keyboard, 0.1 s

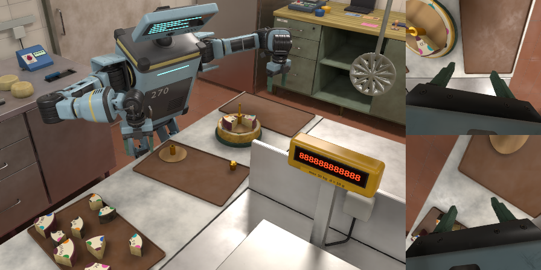R -247 850 1218, 0 100 0, 98 0 21, 78. L 334 791 1645, 0 100 0, 79 1 61, 81. Base. Camera 1003, 0 54 84, 100 1 0

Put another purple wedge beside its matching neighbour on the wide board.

R> a20 s17 e1
